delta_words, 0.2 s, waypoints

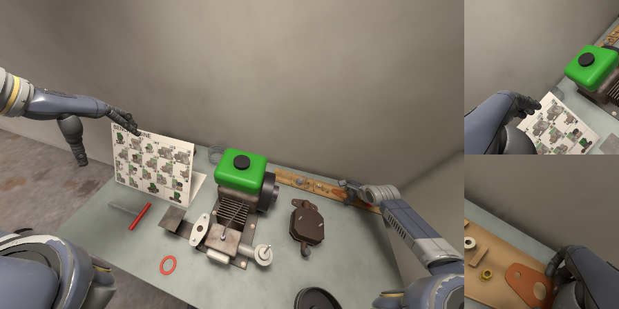R 533 671 353, 0 100 0, 48 0 88, 28, tips 16 17 107, 16 77 108, 6 43 66, -10 40 59, -21 40 54. L -271 239 252, 0 100 0, -56 0 -83, 96, tips 15 12 123, 21 -106 124, 4 -106 125, -13 -107 122, -28 -104 102. Base. Head 5 47. Camera 676, 0 73 68, 100 0 0

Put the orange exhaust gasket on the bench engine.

R up 12 near 1 tipaway 0 close 15t501505499i501494499m500501498r500501499l500501498 L right 0 tipaway 0 B500500500
